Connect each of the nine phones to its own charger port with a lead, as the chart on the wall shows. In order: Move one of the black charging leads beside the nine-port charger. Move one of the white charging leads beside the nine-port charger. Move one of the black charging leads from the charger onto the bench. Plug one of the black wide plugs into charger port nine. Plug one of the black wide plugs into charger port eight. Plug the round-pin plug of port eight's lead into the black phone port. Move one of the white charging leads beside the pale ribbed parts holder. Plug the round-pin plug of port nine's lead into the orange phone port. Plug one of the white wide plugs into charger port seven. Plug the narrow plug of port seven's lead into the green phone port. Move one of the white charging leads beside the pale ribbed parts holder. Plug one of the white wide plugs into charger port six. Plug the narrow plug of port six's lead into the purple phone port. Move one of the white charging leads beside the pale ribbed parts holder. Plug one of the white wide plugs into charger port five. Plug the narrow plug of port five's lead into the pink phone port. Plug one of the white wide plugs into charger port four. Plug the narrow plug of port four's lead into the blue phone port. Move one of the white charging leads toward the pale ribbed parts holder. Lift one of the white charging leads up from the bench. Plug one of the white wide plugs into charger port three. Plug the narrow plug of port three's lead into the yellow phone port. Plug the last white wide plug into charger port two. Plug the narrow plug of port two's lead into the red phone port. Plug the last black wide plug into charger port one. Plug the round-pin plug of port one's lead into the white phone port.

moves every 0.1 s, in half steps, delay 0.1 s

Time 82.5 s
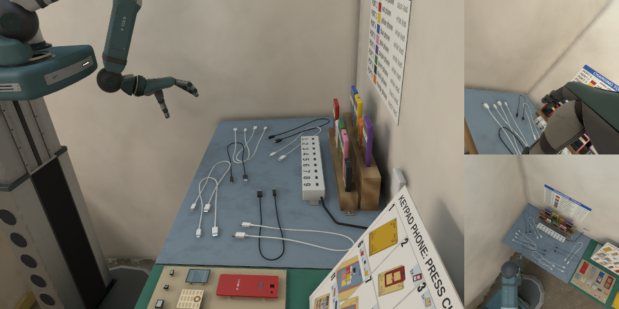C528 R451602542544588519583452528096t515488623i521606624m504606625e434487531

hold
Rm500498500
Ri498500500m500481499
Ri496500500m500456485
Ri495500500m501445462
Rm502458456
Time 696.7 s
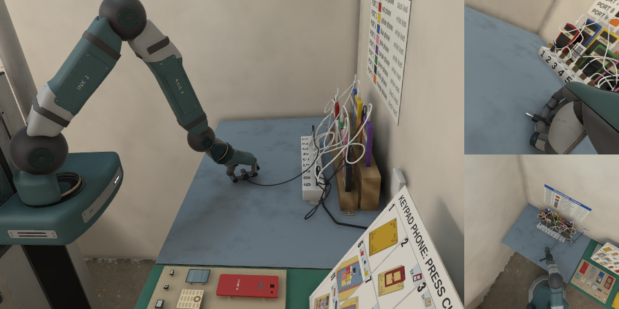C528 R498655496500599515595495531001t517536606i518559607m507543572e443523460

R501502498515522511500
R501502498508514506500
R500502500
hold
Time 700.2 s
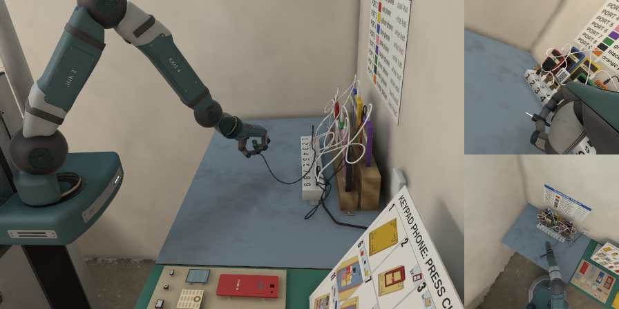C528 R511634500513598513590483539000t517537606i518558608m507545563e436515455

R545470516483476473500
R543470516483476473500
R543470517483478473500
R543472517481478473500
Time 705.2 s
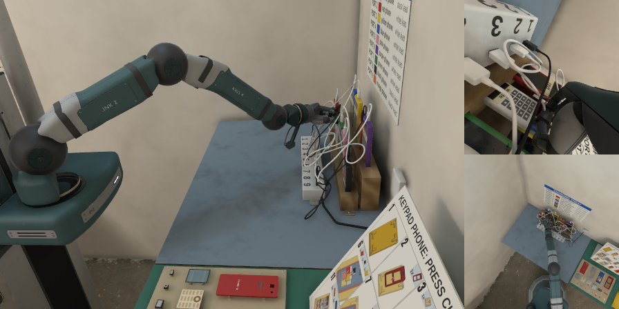C528 R578620518596522482519499598000t515537606i518558609m507545563e461552467

hold
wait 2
R501508498t505519488i504482487m500500499
Rt504515491i503485490m500500501
Rt503504497i501495496m500499505
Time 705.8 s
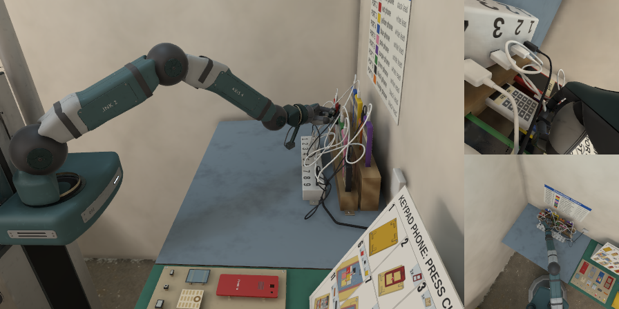C528 R578620518596522482519499598000t516538606i518558609m507545563e461552467

R499508497t502495502i499504499m499499511
Rt502492501i499506499
Rt501491501i499506500
R500498500t500495500m500500502
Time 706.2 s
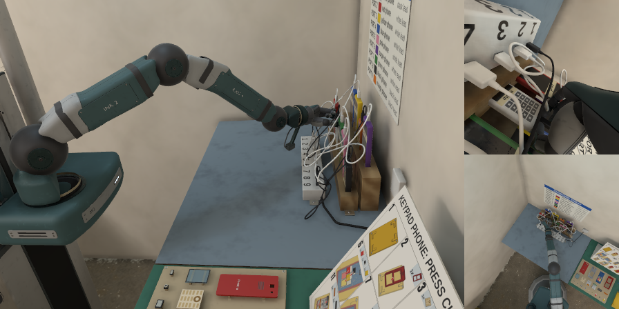C528 R578621518596523482519499598005t518532607i518562608m506544573e461552467

R500496500i500501500
R500486500
R500474500i500499500
R499466502
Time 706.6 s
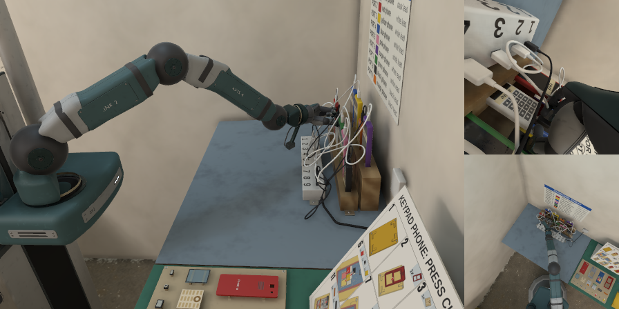C528 R578620518596522482519499598009t518530606i518564608m506544574e461552467

R499470502
R500480500
Rt500501500
hold
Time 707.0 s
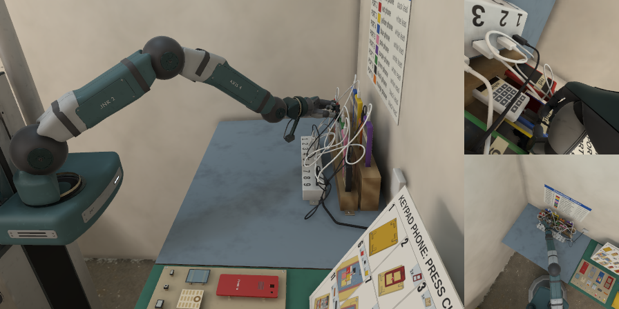C528 R578614518596522482519499598009t518529607i518564608m506544574e459548466

R500500500
hold
hold
hold
R502498501t500504500i501495500
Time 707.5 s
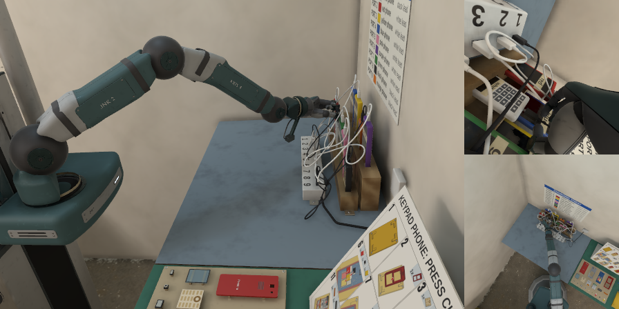C528 R578614518596522482519499598008t518530607i518564608m506544574e459548466

R501498503t500505500
Ri501495500
Ri500495500
Ri500495500
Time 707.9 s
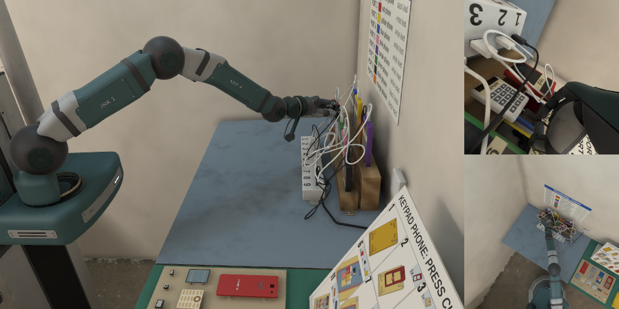C528 R578614518596522482519499598001t518535607i519559608m506544574e459548466

Rt500501500i500495500
R498502499t500502500i501495500
Rt500503500i501495500
R498504499t500504500i500497500
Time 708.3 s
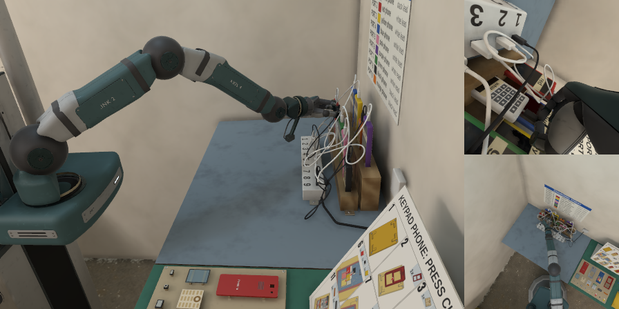C528 R578614518596522482519499598000t518536607i519553608m506543574e459548466

R498504499t500503498i500496497
R498508499t501504497i501495496m500500499
R498514499t501504497i501494496m500500498
R499518497
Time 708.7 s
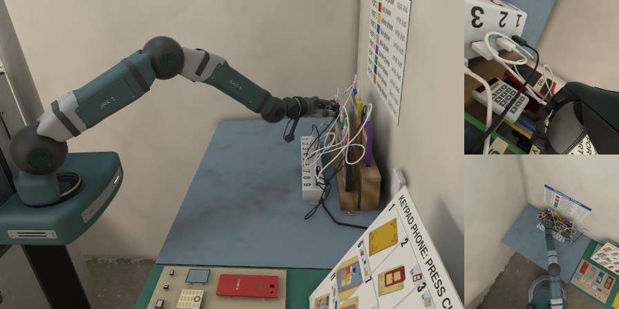C528 R578615518596522482519499598000t517537606i519552608m506543573e459548467

R499524497m500500498
R501530498
R499534497
hold
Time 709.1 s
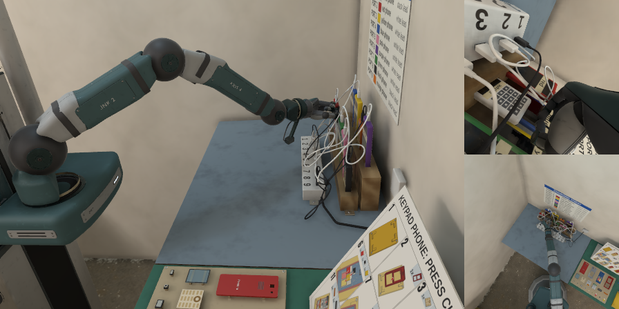C528 R578616518596521482519498598000t517538606i519552608m506544571e460549467

R499526497
hold
Rt501505498i502493496m500500499
hold
R499516497t501502498i501497497
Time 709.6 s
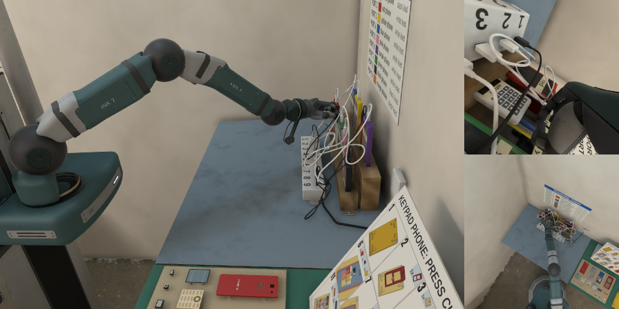C528 R578616518596521482519498598000t517538606i519553608m506544571e460549467

R498510499t500496500i499504499m500500502
Rt500492502i498510499m500500504
R498508499t500491501i498511500
Rt500494501i498510500
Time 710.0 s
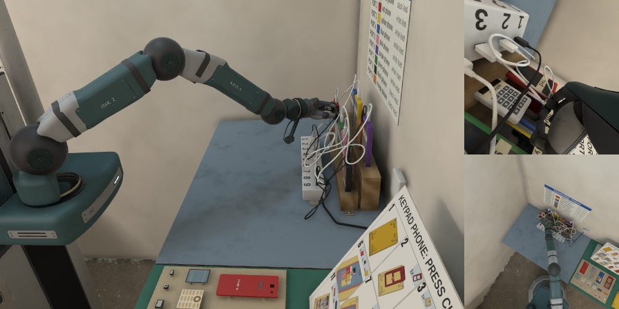C528 R578616518596522482519499598000t518536606i519557607m506543572e459549467

hold
Ri500501500
R498496499i500498501
R484492502500498500500t500500499i500498500
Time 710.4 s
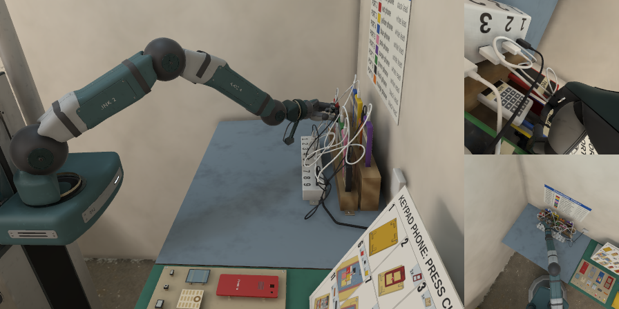C528 R577617518596522482519499598010t518530607i517566607m506544574e460549467

R465488507500496500500t500501500
R444486509500494500500
R433484511500494500500
R421482509499494502500
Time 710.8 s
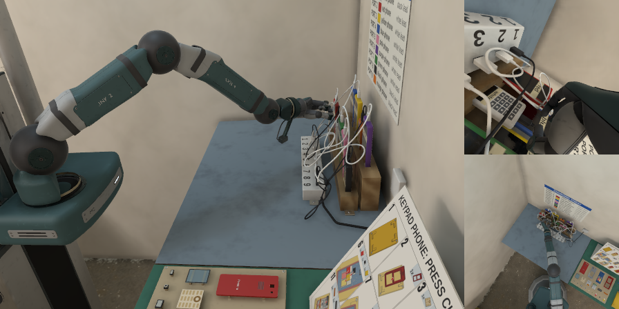C528 R571615519596522484517499599008t518530607i518564608m506544574e456543467

R414482499502494505500
R407478475505498515500
R404476445506504526500
R403474426508510534500
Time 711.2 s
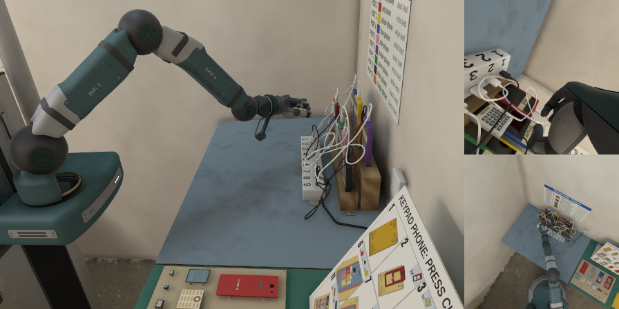C528 R553611519596527488513499599008t518531607i518564608m506544574e448530465

R405476416508514538500
R408478414508516538500
R411478416508518538500
R426480428507516531500
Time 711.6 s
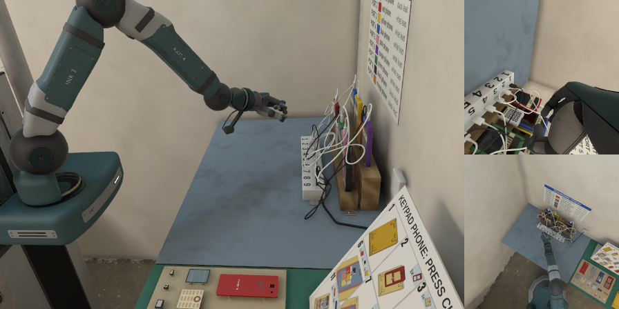C528 R533607504585550483521497598008t518531607i518564608m506544574e433513455

R443484444505514524500
R469494466503508514500
hold
hold
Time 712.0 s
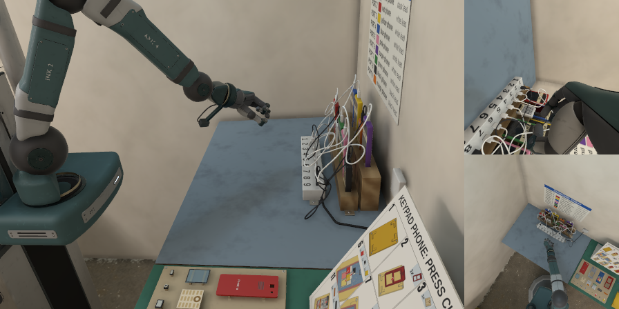C528 R520604492574564479530497595008t518531607i518564608m506544574e421505447

hold
hold
hold
hold
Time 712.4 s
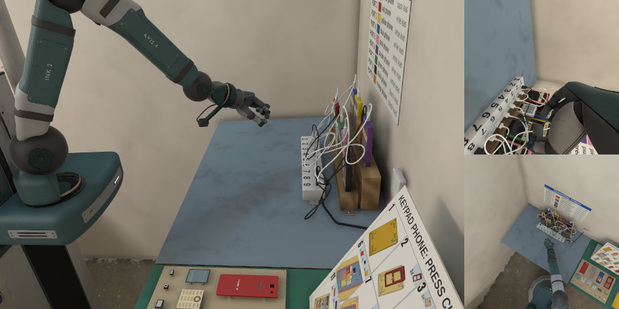C528 R520605492574564478531497595008t518531607i518564608m506544574e421505447

hold
hold
hold
hold
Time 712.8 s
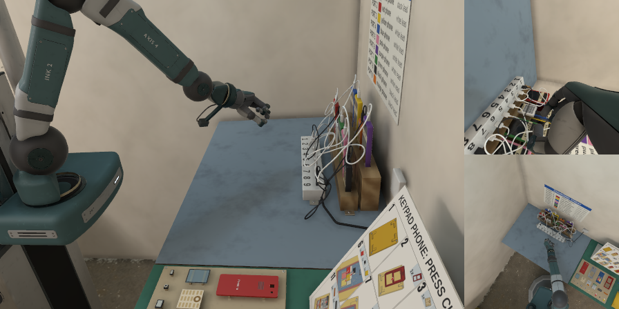C528 R520605492573564478531497595008t518531607i518564608m506544574e421505447

hold
hold
hold
hold
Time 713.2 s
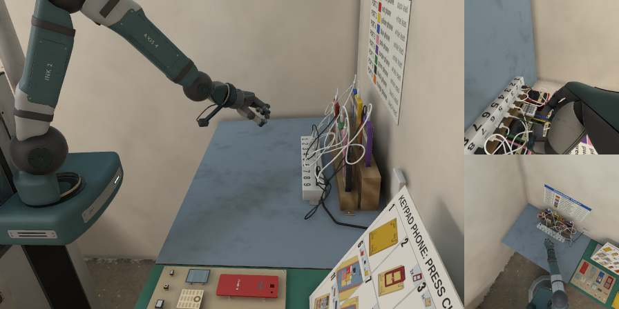C528 R520605492573564478531497595008t518531607i518564608m506544574e421505447

done
